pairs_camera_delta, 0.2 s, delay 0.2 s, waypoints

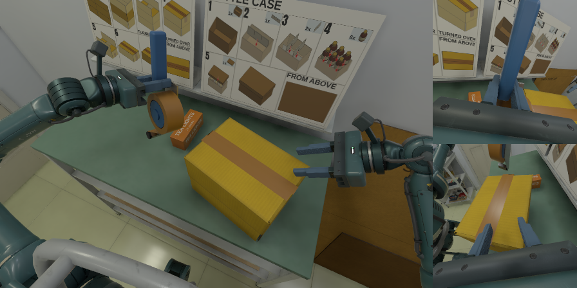R 196 40 506, -78 12 61, 32 -77 56, 50. L -135 -161 555, 76 -32 57, 64 53 -55, 22. Base. Camera 679, -1 -57 -82

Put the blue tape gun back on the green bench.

R: position x=+13 y=+37 z=-24 rotation rx=-1.5 ry=+11.2 rz=+10.0 | L: position x=-46 y=+45 z=+48 rotation rx=-4.0 ry=-6.5 rz=+24.9 grip=-13 | base forward=-1 left=+0 turn_left=+0.0
